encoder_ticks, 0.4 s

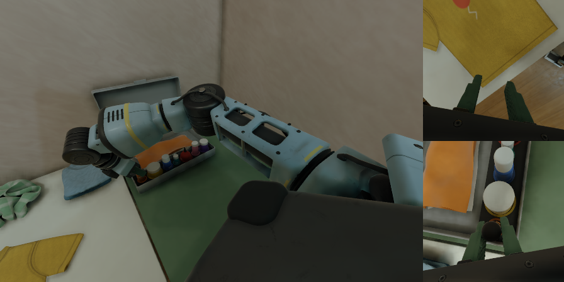R joints 126 19 -108 73 80 -97 138, 615 -214 849, 5 -47 -88, -100 -10 -1, 23. L joints 128 70 -85 132 90 -92 -9, 423 300 946, 21 0 -98, -92 -34 -20, 37. Torso joints 352. Base. Head -53 37. Camera 185 -69 1266, 48 -64 -60, -80 -60 0
3480,2267,822,2882,2957,948,3618,23,3509,2850,1086,3549,3069,1005,1950,37,352,0,0,2048,1444,2470

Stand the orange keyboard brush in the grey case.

3474,2262,805,2876,2960,967,3622,0,3507,2850,1085,3549,3067,1007,1950,37,353,0,0,2048,1445,2470
